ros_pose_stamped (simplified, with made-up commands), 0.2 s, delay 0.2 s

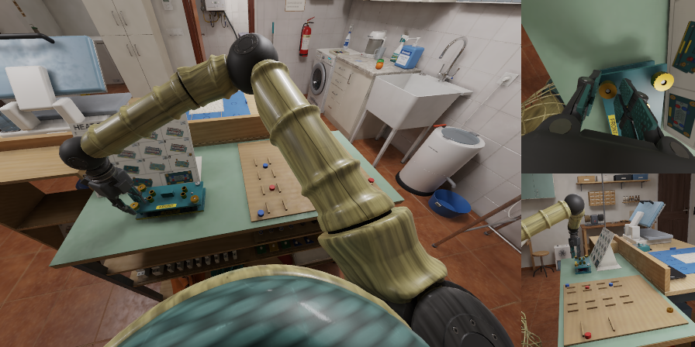R 609 284 82, 0 -1 -100, 79 -61 1, 33. Base. Head -19 46. Camera 127 -27 598, 66 -23 -71, -33 -94 0
pose: {position: {x: 0.6089, y: 0.2839, z: 0.0820}, orientation: {x: 0.897, y: 0.441, z: -0.003, w: 0.006}}
gripper: {position: 0.0335}
base: {forward: 0.0000, left: 0.0000, turn_left: 0.000}
head: {pan: -0.337, tilt: 0.796}

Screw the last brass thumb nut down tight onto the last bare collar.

pose: {position: {x: 0.6131, y: 0.2649, z: 0.1122}, orientation: {x: 0.895, y: 0.446, z: -0.003, w: 0.005}}
